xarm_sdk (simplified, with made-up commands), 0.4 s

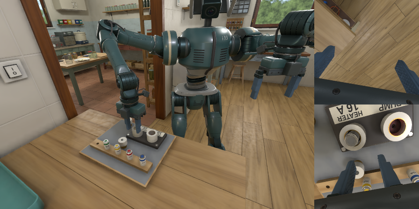R 405 -403 97, 0 -1 -100, 52 85 -1, 40. L 472 88 259, 0 0 -100, 0 100 0, 110. Base. Camera 900 -312 478, -88 2 -48, 5 100 -4
right.set_servo_cartesian([405.5, -403.1, 97.3, -179.5, 0.1, 148.6])
right.set_gripper_position(313)
left.set_servo_cartesian([472.2, 88.4, 258.7, 180.0, 0.0, -180.0])
left.set_gripper_position(850)
base.move(0.0, 0.0, 0.0)

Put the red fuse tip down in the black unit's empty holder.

right.set_servo_cartesian([487.0, -414.0, 97.4, -179.5, 0.2, 148.6])
left.set_servo_cartesian([472.4, 88.4, 258.6, 180.0, 0.0, -180.0])
